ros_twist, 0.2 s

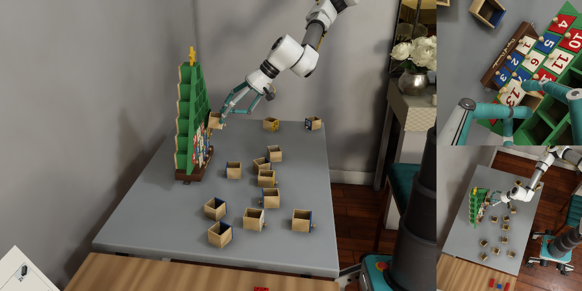R 644 -141 157, 65 3 -76, 76 5 65, 44, tips 0 30 179, 25 12 201, -25 12 201. Camera 515 976 653, 12 -88 -47, -99 -12 -5

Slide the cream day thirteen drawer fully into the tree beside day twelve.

twist: {linear: {x: 0.026, y: -0.027, z: -0.034}, angular: {x: 0.06, y: 0.06, z: 0.00}}
gripper: {position: 0.029}
thumb: {thumb_x: 0.000, thumb_y: 0.000, thumb_z: 0.000}
index: {index_x: 0.000, index_y: 0.000, index_z: 0.000}
middle: {middle_x: 0.000, middle_y: 0.000, middle_z: 0.000}
